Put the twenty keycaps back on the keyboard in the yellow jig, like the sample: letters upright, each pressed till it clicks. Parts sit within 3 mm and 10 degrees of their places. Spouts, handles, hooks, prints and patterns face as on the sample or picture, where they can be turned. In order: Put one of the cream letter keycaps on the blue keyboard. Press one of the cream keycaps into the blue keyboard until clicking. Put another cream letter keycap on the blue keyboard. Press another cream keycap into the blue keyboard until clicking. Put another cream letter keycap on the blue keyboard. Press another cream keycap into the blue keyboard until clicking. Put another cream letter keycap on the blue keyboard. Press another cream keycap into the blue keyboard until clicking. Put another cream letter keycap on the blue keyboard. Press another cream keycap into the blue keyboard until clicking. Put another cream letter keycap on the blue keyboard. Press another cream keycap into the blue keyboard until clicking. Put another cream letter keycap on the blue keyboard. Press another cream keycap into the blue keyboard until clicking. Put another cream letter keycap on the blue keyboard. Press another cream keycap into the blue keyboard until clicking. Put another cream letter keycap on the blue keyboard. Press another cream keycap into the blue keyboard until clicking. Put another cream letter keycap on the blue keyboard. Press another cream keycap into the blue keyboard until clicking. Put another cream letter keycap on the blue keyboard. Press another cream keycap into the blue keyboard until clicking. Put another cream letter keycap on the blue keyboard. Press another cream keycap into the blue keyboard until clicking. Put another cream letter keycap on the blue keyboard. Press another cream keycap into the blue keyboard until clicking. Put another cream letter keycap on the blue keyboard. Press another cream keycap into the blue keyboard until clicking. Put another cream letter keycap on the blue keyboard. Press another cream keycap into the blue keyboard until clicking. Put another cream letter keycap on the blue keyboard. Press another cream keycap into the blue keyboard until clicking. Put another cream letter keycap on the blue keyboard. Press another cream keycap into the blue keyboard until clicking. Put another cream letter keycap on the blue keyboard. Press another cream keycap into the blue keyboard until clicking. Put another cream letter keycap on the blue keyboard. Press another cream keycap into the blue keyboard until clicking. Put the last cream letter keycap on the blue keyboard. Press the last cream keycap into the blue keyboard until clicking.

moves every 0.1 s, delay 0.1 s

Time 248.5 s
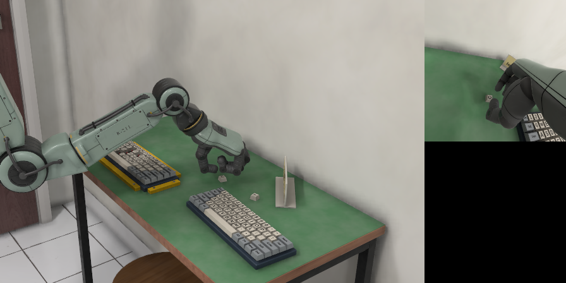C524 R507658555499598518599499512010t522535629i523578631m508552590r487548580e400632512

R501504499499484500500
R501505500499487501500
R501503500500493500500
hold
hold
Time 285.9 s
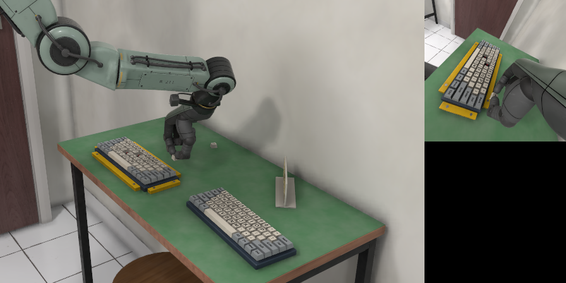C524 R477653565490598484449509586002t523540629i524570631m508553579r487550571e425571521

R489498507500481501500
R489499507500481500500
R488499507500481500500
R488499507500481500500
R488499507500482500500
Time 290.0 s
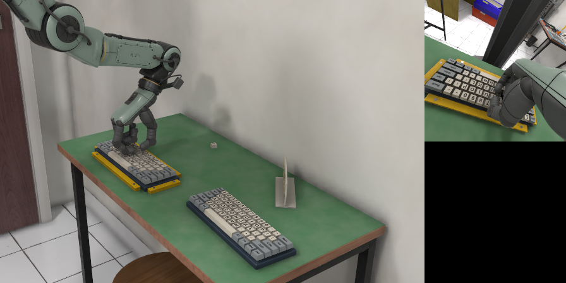C524 R451657581515598489412508453003t522541629i524573631m508552587r487548578e415567547

R502499500505511507500t500504500i501495500
R502500500505511507500t500503500i500495500
R501501500505510507500t500503500i500495500
R501501500505510507500t500504500
R501502500504506504500t500500499i500498499
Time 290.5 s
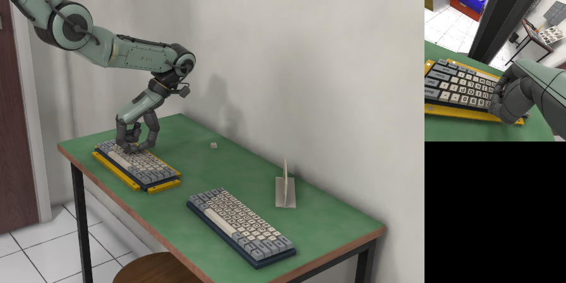C524 R451657582501600496404500471000t522547629i525565631m507552590r487548580e421565545

R500504500502503501500t500503498i501496498m500500498r500500498
R500509499500504500500t500502498m501500496r500500497
R500512500500505500500t500502499r500500496
R500516500500504500500t500503499m500500497
R499520499t501505499i500496500m500500496r500500497
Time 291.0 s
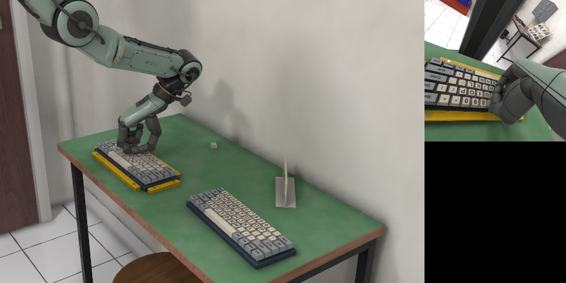C524 R452659582497600500402497481000t522548627i526562628m508552586r487548577e424563545

R499520499i500495500m500500496r500500497
Rm500500496r500500497
Rm500500496r500501497
Rm500500496r500501497
R498517499i500495502r500500497
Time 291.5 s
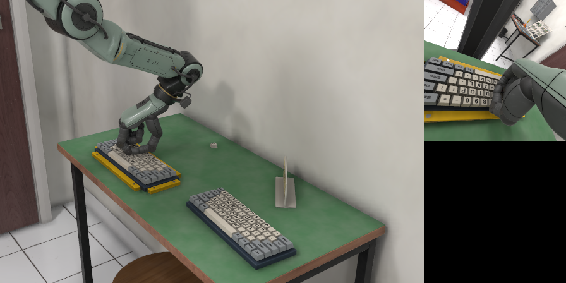C524 R452659582497600499402497483000t522549625i526563626m508552580r487549572e427560547

R498510499t501500502i500499503m500500501r500499501
R498502499t501492503i499508504m500500506r500499506
R498494499t501487503i498514504m500498507r500500509
R500489500500503501500t500488503i497515503m500500509r500500507
R503489501500508500500t500492501
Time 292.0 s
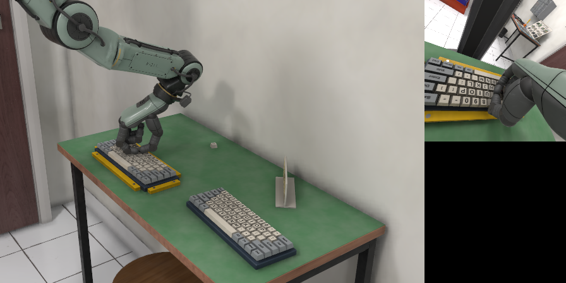C524 R452658582497600499402497482000t522542627i525570630m508552583r487548576e423565543

R507493502500514499500t500497500
R510497504499517499500
R511499505499518500500i500499500
R511499506499519500500t500501500
R511499505499519499500
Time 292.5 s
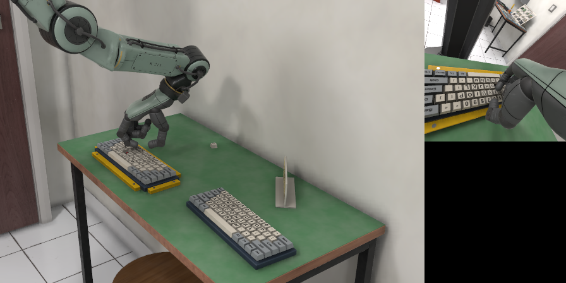C524 R456655584498600499400498508011t522535628i523578631m508552589r487548579e424565540

R510499505499519499500
R510499504499519500500
R511500505499519500500
R511501506499519499500
R510501505499519499500
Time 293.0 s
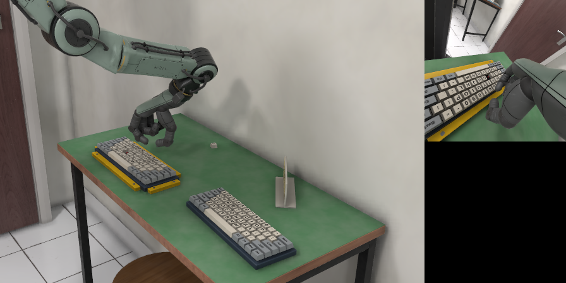C524 R461654587497600497410499544010t522535628i523577631m508552589r487548579e426566536

R510500504499519500500
R511500505500519500500
R511500505500518500500
R510501505499518500500
R510501505499519500500
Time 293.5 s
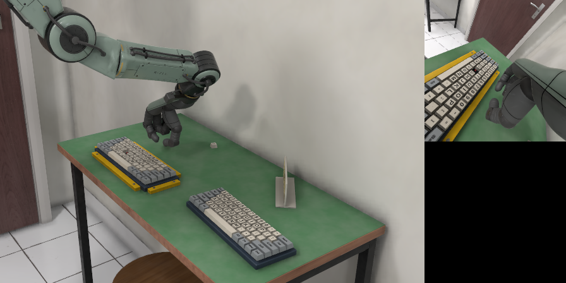C524 R467654589496600496431500573010t522535628i523577631m508552589r487548579e425568532

R511501505499519500500
R511500505499519500500
R510501504499519500500
R510501504499519500500
R511501505499519500500
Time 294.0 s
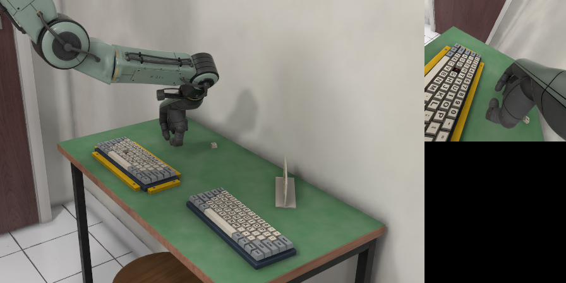C524 R473655592493600495462502592010t522535628i523577631m508552589r487548579e422571529

R511501505499519500500
R511501505500518500500
R511501505500518501500
R510501504499519501500
R510501505499519500500
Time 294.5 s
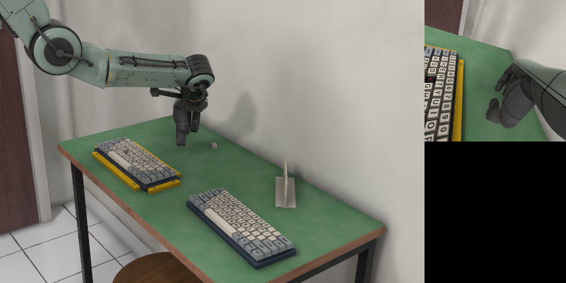C524 R479655595490599497497503600010t522535628i523577631m508552589r487548579e419573527

R510502505500519500500
R511501505500519501500
R511502504500519501500
R511502504500519500500
R510502504499519500500
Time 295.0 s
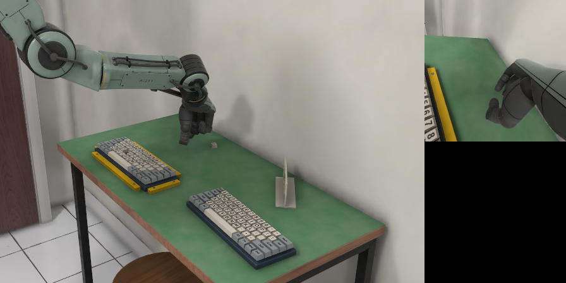C524 R485656597487599500533504594010t522535628i523577631m508552589r487548579e415575526

R510501505500519501500
R510501505500519501500
R510502504500518501500
R511502504500518501500
R511502505500519501500
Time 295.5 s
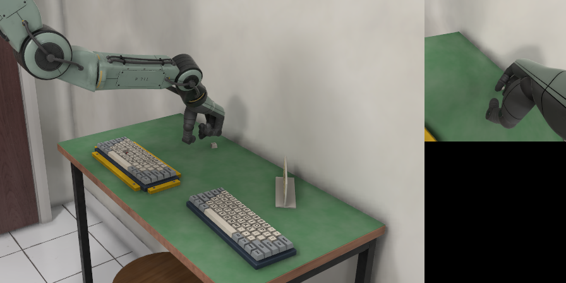C524 R491657600486599504564506577010t522535628i523577631m508552589r487548579e413575527

R510501505500519500500
R510502504500519500500
R510503504500519501500
R510502505500519501500
R510503504500519501500
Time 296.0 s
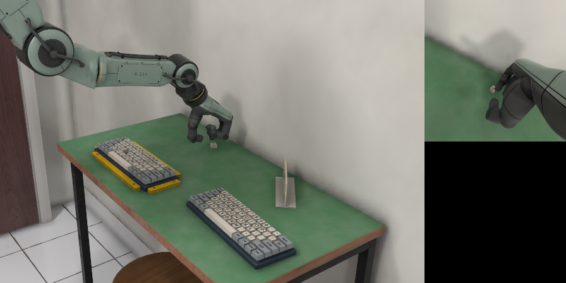C524 R497658602486599510587507549010t522535628i523577631m508552589r487548579e414574531

R509504504501518500500
R508505504501516500500
R505504502500510500500
hold
R500500500500501500500
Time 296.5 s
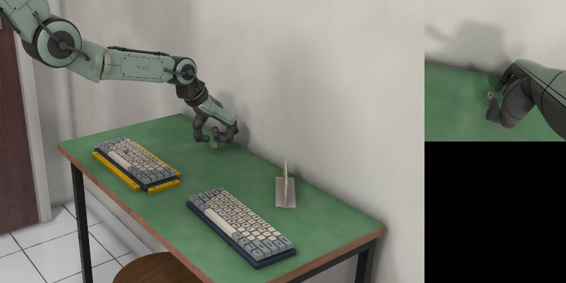C524 R501660605489598515597508521010t522535628i523577631m508552589r487548579e416571536

hold
hold
R501503502
R502507506t500499500
R502508507t500503500i500497500
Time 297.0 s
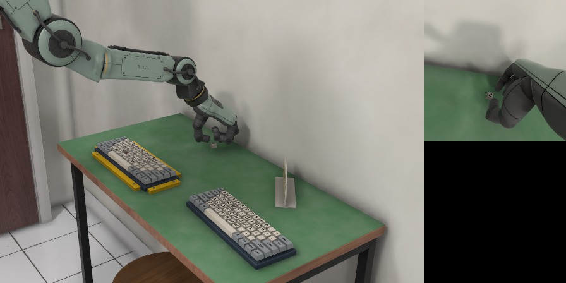C524 R501661605489598515598508521010t522535628i523577631m508552589r487548579e417571536

R501507505t500501499i500498499m500500499
R499505502t500503499i500497499m500500497r500500497
Rt500501500i500499500m500500501r500500501
Rt500500501i500499500m500500501r500500501
Rt500501500i500498500m500500498r500501498
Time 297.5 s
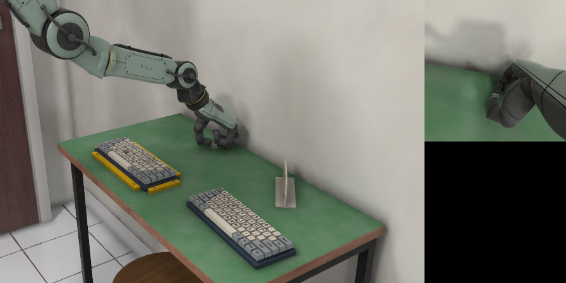C524 R502664607489598515598508521006t522538628i524574630m508552588r487548578e419568539

Rt500501500i500497500m500500501r500500501
Rt500504500i501496500r500500501
Ri501496501
Rt500503500
Rt500499500i499500500
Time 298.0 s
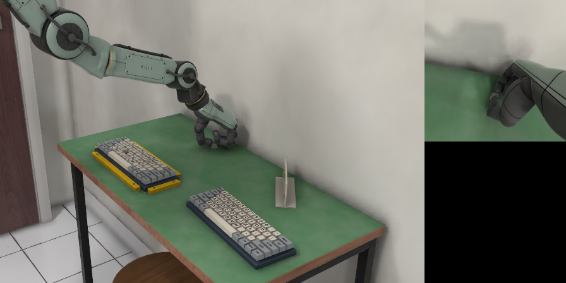C524 R502664607489598515598508521001t523541629i525570631m508552590r487548580e419568539

Rt500501499i500498498m500500499r500500499
Rt500502499i500497498m500500496r500500497
R500499500500499500500t500503499i501496499r500500496
R497496499500495500500m500500496r500500496
R494494498500490500500m500500496r500500497
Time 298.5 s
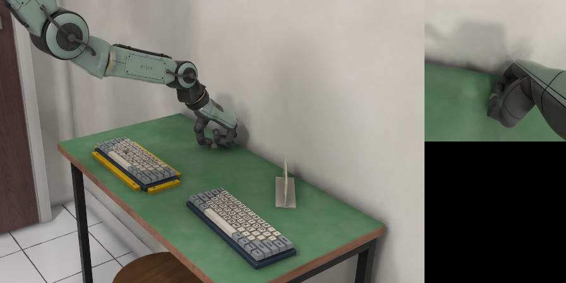C524 R502663607489598515597508522001t522540629i525569631m508552586r487548576e419569539

R492494496500485500500m500500496r500500497
R490494496500482500500m500500496r500501497
R490494496500481500500
R490496496500482500500t501504498m500501498r500501498
R490496496501482501500
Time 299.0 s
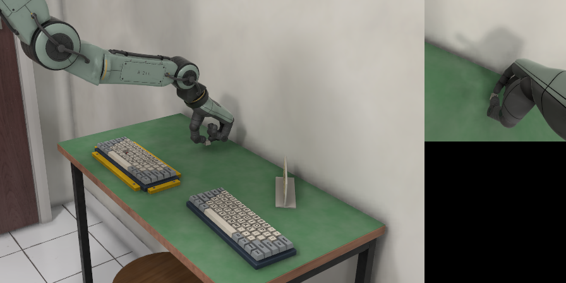C524 R497660605485598510586508550001t522540629i525569631m508552580r487549572e416572533

R489496496501481501500
R489496496500481500500
R489497497500482500500
R490497496500482501500
R490497496500481501500
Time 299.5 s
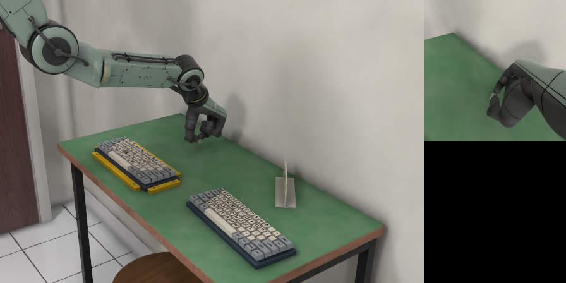C524 R490658603483598504564508577001t523540629i525569631m508553580r487550571e416573530

R489497496500481500500
R489497496500482500500
R489496496500482501500
R489497496500482501500
R490497496500481501500
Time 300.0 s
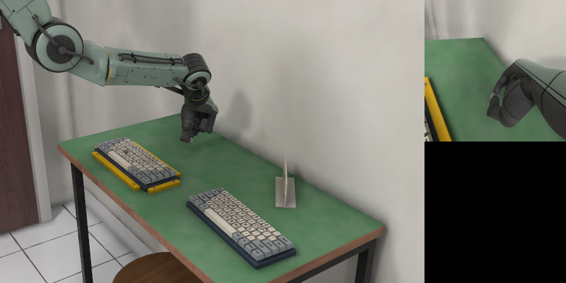C524 R484657601482598498533508594001t523540629i525569631m508553580r487550571e419572530

R490497497500481501500
R489497497500482500500
R488498496500482500500
R488497496500482501500
R489497496500482501500
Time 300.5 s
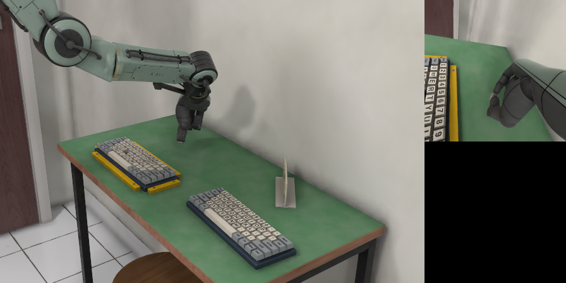C524 R478655598484598492498508600001t523540629i525569631m508553580r487550571e422570531

R489498496500481500500
R489498496500481500500
R489498496499482501500
R489497496499482501500
R489497496500482500500
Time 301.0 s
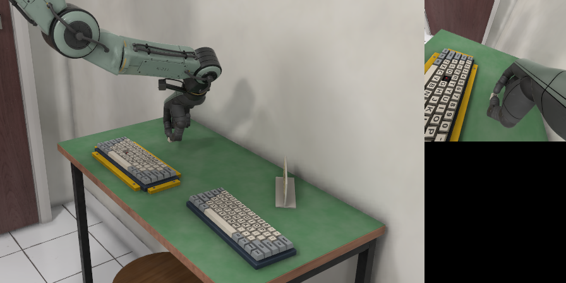C524 R472654596488598486464508593001t523540629i525569631m508553580r487550571e426566535

R488498496500482500500
R488498496500482501500
R489498496500482501500
R489498496500482500500
R488498496499481500500
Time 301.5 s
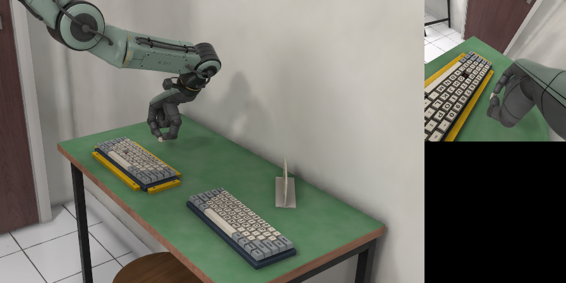C524 R466653594493598484434508575001t523540629i525569631m508553580r487550571e428563539

R488498496499481500500
R489498496500482500500
R488499495500482501500
R488499495499482501500
R489499496499482500500
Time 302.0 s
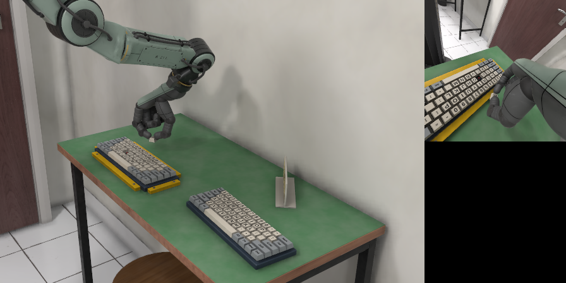C524 R460652591499598482412508547001t523540629i525569631m508553580r487550571e427562543

R488499496500482500500
R488499495500482500500
R488499495500482500500
R489499496500482500500
R488500495499481500500
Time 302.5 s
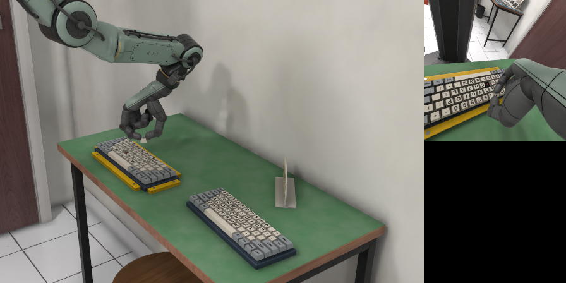C524 R454652589506598483401508514001t523540629i525569631m508553580r487550571e423564545

R488500495499481500500
R488500496500482500500
R489501496500482500500
R489502495499482500500
R489502495499482500500
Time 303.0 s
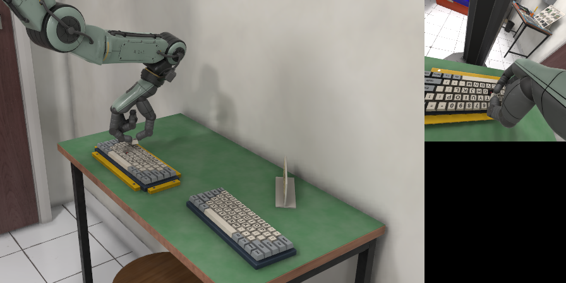C524 R448652587512598486403509479001t523540629i525569631m508553580r487550571e416567547

R489503495500483500500
R490506495500485500500
R493507497500489500500
hold
R500501500499499500500
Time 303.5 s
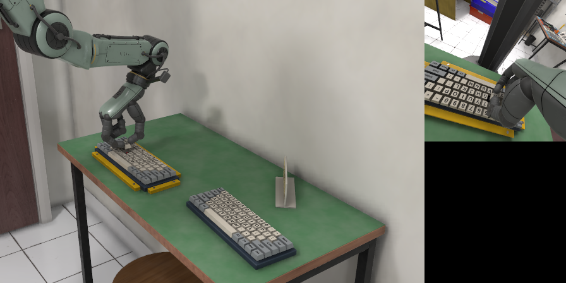C524 R443654585515598489412508454001t523540629i525569631m508553580r487550571e409570546

hold
R500500500
Rt501505498i500496497m500500499r500501499
R500503500t501506498i500494497m500500498
R500506500i501494497m500501497r500501498
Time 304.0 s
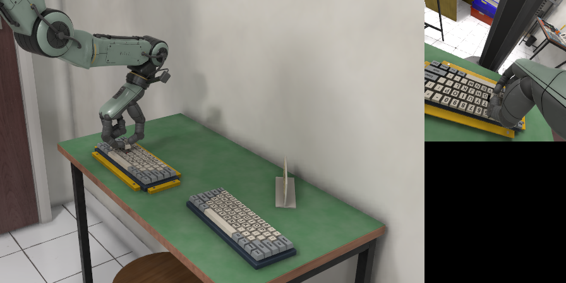C524 R443655585515598488412508453002t523540629i524569631m508553579r487550570e409570547

R500506501t501507497
R500505501
R500504500501499500500m500500499r499501499
R500504500t501505498i501496498
Rt500501500i500499500r500499500
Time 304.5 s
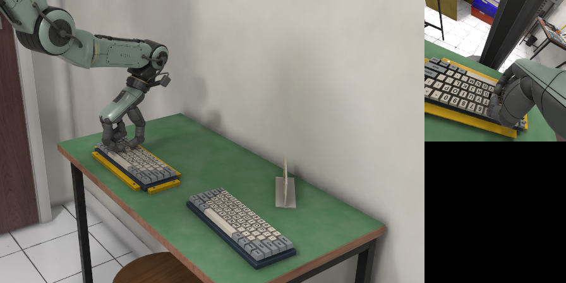C524 R443657585515598489412508453002t523540629i525569630m508554576r486552568e410569548

Rt499500500i500501500m500500501r501499501
R500502500t500499500
Ri500502500
Rt500498500
Rt500499500
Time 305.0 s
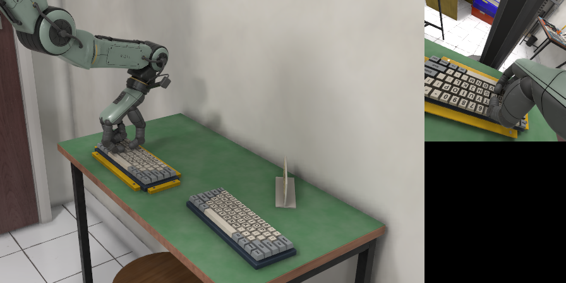C524 R443658585515598489412508453004t523539629i525570630m508554577r487551569e410569548

R500497500t500501500i500501500
R500495500500500501500t500504499i500498500m499498513r500497511
R500496500503500506500t499506499i500495500
R501498500505500510500t499505500
R502500499506500512500t499504500i500495500
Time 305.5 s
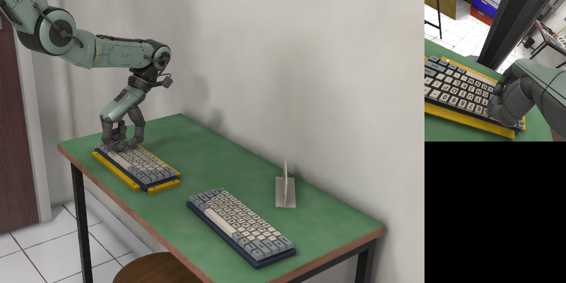C524 R443657585509599492412505453000t522543628i525568631m508552588r487548579e411569547

R502501499506500511500t500503500i500495500
R501502500t500504500
R500505501501501502500t500504500i500498500
R499510500500504500500t500501500i500499500
R499515500500506500500t500501499i500497499m500501499r500501499
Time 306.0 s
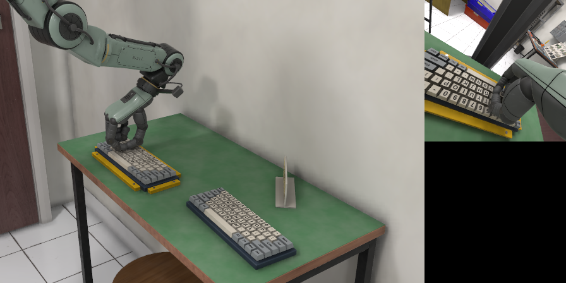C524 R443657586497600499411497454000t522548628i525564630m508552589r487548580e417566548

R499520500t501502499i501495498m500500497r500500497
R500523500t501504499i501494498m500500496r500500496
R500521501i501494500m500500496
Rt501502503m500500496r500500497
R499519500m500500496r500500497
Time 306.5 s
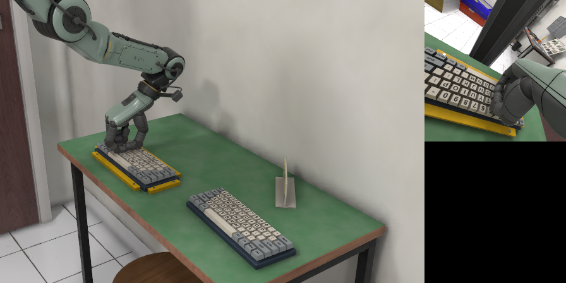C524 R443659586497600499409497458000t522550623i526565627m508552585r487548575e420563550

hold
Rm501500496r500501497
R499517500t501501503i500494501
R499508500t500497504i499499502m500500501r500500501
R500498500t500490505i498507503m500500507r500499506
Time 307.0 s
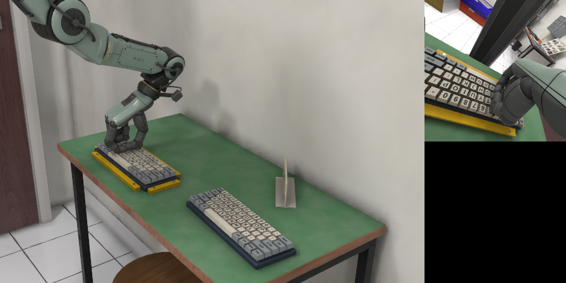C524 R443659585497600499409497458000t522550624i526564627m509552579r487549571e419564549

R500490502500501500500t501486505i498513503m500500507r500499507
R501485504500502500500t500486503i498513502m500500504r500500506
R502481508500503500500t500498501i500502501m499500503
R507475516500506499500t500499500i500500501m499500504
R512471524500509499500t500497500i499503500m500500503
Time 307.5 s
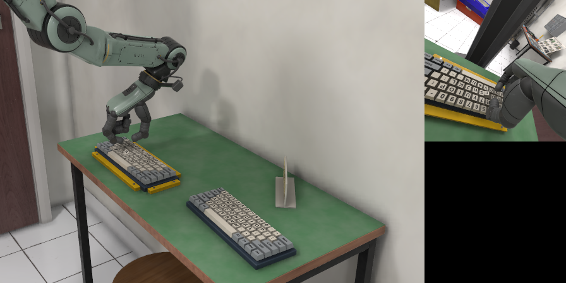C524 R444651589498600500408498462008t522537629i524575631m508552587r487548580e416567546

R515469530500512499500t500492500i499508500
R515469532500512499500t500490500i499510499
R513471529500511500500t500490500i499510499
R511476523500510500500t498490506i498510505
R509483517501507499500t497490511i498507509
